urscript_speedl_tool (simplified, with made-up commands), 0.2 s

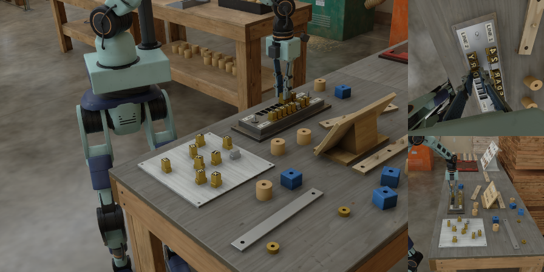R 215 634 1465, 1 100 0, 64 -1 -77, 19. Base. Camera 704, -3 47 88, 100 7 0

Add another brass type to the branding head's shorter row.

speedl(in_tool([0.003, -0.001, 0.021, 0.00, 0.00, 0.00]), a=5)
rq_move(234)
set_base([0.000, 0.000, 0.00])
